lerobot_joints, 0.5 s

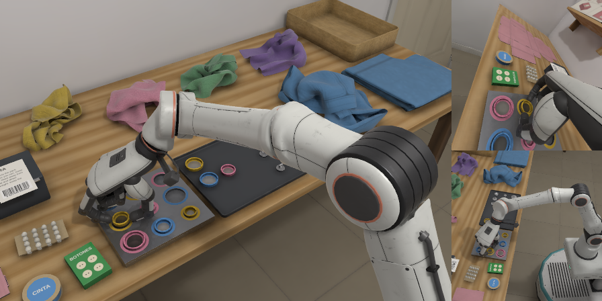R joints 5 25 88 23 59 -90, 708 69 797, 0 1 -100, 66 75 0, 20, tips 24 38 155, 24 95 156, 9 63 89, -14 61 80, -31 59 72. Torso joints 284. Camera 138 383 1529, 50 -57 -65, -74 -67 2
{"j1.pos": 4.7, "j2.pos": 24.6, "j3.pos": 88.0, "j4.pos": 23.3, "j5.pos": 59.0, "j6.pos": -90.0, "grip.pos": 14, "thumb_x.pos": 24.1, "thumb_y.pos": 38.1, "thumb_z.pos": 154.6, "index_x.pos": 24.2, "index_y.pos": 94.5, "index_z.pos": 156.3, "middle_x.pos": 9.1, "middle_y.pos": 63.5, "middle_z.pos": 89.2, "ring_x.pos": -14.2, "ring_y.pos": 61.2, "ring_z.pos": 79.7, "little_x.pos": -31.1, "little_y.pos": 59.4, "little_z.pos": 72.3, "t1.pos": 283.7}

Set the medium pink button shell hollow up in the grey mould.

{"j1.pos": 6.8, "j2.pos": 21.2, "j3.pos": 88.3, "j4.pos": 20.8, "j5.pos": 60.0, "j6.pos": -85.1, "grip.pos": 18, "thumb_x.pos": 24.1, "thumb_y.pos": 35.1, "thumb_z.pos": 154.6, "index_x.pos": 23.2, "index_y.pos": 98.4, "index_z.pos": 156.3, "middle_x.pos": 9.1, "middle_y.pos": 62.1, "middle_z.pos": 98.3, "ring_x.pos": -14.2, "ring_y.pos": 57.8, "ring_z.pos": 88.3, "little_x.pos": -31.2, "little_y.pos": 57.1, "little_z.pos": 76.8, "t1.pos": 283.7}
